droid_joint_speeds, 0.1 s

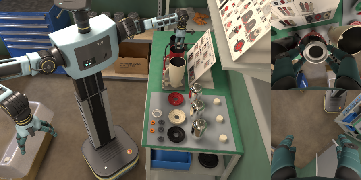R joints 8 106 3 110 -71 95 111, 380 -417 496, 0 0 -100, 0 100 0, 112, tips 19 -66 131, 19 66 131, -19 66 131, -19 -66 131. L joints -51 35 79 88 -121 102 -110, 59 678 291, 1 -2 -100, 60 -80 2, 52, tips 19 34 130, 19 -34 131, -19 -33 131, -19 34 131. Torso joints 913. Base. Camera 1029 -362 1284, -58 38 -72, 58 81 -4

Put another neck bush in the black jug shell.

[-0.01, 0.00, 0.01, 0.00, 0.00, 0.00, 0.00, 0.00, 0.000, 0.000, 0.000, 0.000, 0.000, 0.000, 0.000, 0.000, 0.000, 0.000, 0.000, 0.000, -0.12, 0.46, 0.24, -1.37, -0.04, -0.32, -0.27, 0.67, 0.000, 0.000, 0.000, 0.000, 0.000, 0.000, 0.000, 0.000, 0.000, 0.000, 0.000, 0.000, 0.000, 0.000, 0.000, 0.00]
